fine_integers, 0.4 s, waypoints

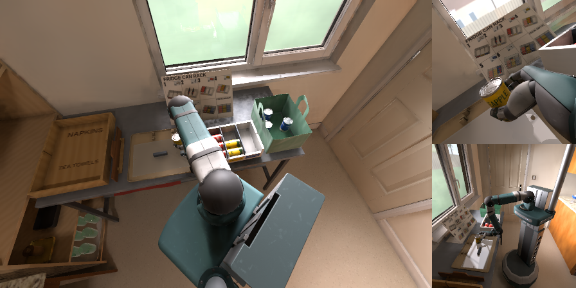R 508 -200 858, 94 17 -31, 17 -98 0, 47, tips 15 14 124, 21 76 125, 4 77 125. Base. Head -52 58. Camera -17 118 1742, 32 -42 -85, -79 -61 0
50830,-20002,85770,-24466,-2116,-17828,4700,1482,1407,12446,2109,7554,12516,434,7659,12490,0,0,0,-9097,10140

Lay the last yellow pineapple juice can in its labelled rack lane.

48462,-21844,90770,-26689,-3006,-15607,3230,1789,5242,11349,2025,4988,11817,417,6070,12099,-1,0,-4,-9036,10125
